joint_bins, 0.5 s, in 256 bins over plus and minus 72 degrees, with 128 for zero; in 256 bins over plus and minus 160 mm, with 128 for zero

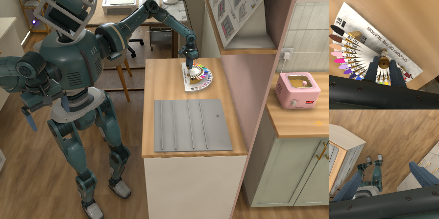R joints -15 132 41 98 -46 100 -147, 375 -300 506, 0 0 -100, 0 -100 0, 110. L joints 51 107 -99 74 119 -51 -152, 149 712 97, 0 0 -100, -96 29 0, 25. Torso joints 489. Base. Camera 1137 -554 1191, -51 53 -68, 73 68 -1

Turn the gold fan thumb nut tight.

128 128 128 128 128 128 128 255 128 128 128 128 128 128 128 93 128 128 128 128
